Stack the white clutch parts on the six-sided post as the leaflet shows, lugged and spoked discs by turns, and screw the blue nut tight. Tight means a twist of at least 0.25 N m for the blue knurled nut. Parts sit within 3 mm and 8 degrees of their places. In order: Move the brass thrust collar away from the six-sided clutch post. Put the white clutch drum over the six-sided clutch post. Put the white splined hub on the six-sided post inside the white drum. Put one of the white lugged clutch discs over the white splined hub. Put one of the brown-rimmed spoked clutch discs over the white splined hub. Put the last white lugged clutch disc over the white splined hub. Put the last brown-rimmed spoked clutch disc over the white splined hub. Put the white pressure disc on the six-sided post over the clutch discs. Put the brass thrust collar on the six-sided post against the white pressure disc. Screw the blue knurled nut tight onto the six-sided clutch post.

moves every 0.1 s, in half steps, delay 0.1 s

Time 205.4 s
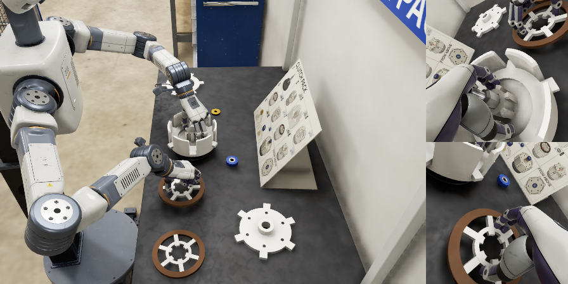C542 R479723443500600500585500553067t515504624i524587625m506587625r490543556l478542551e423654357 L485715499496600497436500577071t515496624i523410625m506410625r490460566l478461560e432676591

R501466513 L500418500
R505436526 L498410504
R506414538 L497416517
R506400554 L492430551500496500500
R506400568e567486537 L488446587500492500500e462464562
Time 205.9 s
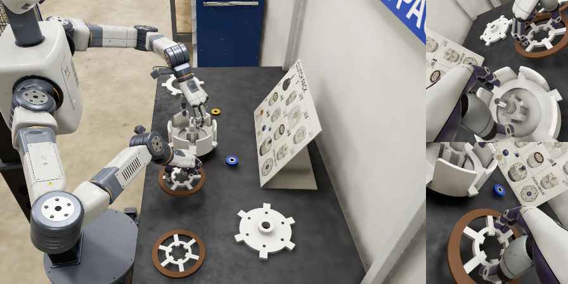C542 R480712447500600500585500553067t515505624i524587625m506587625r490543556l478542551e426652358 L485697500497600497436500577072t515496624i523410625m506410625r490460566l478461560e435667592

R508408582 L484472613500490500500
R509418595 L482494625501490499500
R512432604 L479516628503490500500
R514442610 L479526628503488500500
R514458615 L478532627501486501500
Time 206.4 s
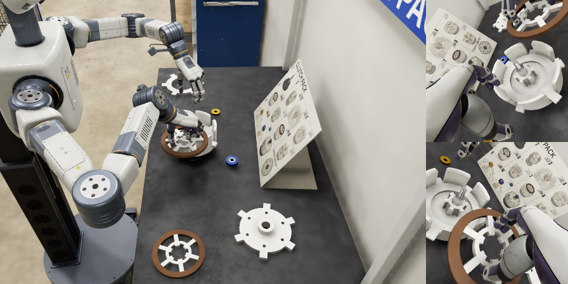C542 R482690469500600500585500553067t515505624i524587625m506587625r490543556l478542551e447650373 L481691527498600497430501571072t515496624i523410625m506410625r490460566l478461560e419663611

R514476615499500499500 L478534624501486499500
R513504605 L480534622501486499500
R511530588 L480532622501486499500e404476540
R506556554501500499500 L481532624501486499500e408470533
R503566524 L481536621501486499500
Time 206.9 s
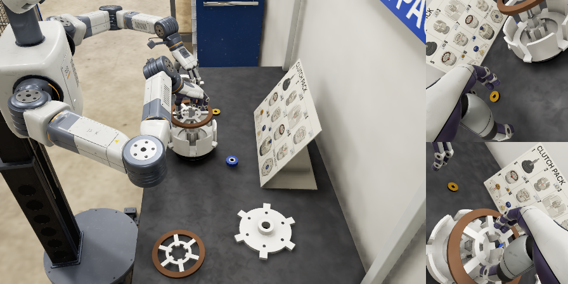C542 R485687496500600499585500553067t515505624i524587625m506587625r490543556l478542551e465650400 L476699559499600498421500562072t515496624i523410625m506410625r490460566l478461560e393660625

R500560503 L481542621503486500500
R500540497 L481546618503488500500
R500518497 L483552617501488499500
R500506500t500524498i498488499m500487498 L484558615501488499500
L486560600501492499500
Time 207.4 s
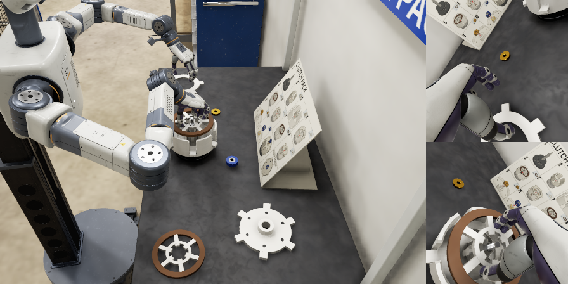C542 R486699499501600500585499553067t515505624i524587625m506587625r490543556l478542551e465657402 L472710590500600499415500552072t515496624i523410625m506410625r490460566l478461560e375654629

L487560583501494499500
L491550552500496500500
L496536525
L500520508
hold
